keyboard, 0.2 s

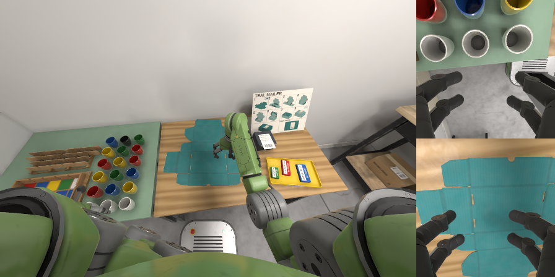R 90 660 366, -8 100 -1, -100 -8 0, 72, tips 18 -49 147, 18 39 142, -18 39 142, -18 -39 142. L -473 656 69, 0 100 0, 100 0 0, 72, tips 18 49 147, 18 -39 142, -18 -39 142, -18 39 142. Base. Head 0 54. Camera 823, 0 81 58, 100 0 0

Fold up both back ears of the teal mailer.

R> d31 f4 w36 j1 x15 thumb 0 6 -6 index 0 -3 -4 middle 0 -3 -4 ring 0 3 -4 L> x15 thumb 0 -6 -6 index 0 3 -4 middle 0 3 -4 ring 0 -3 -4
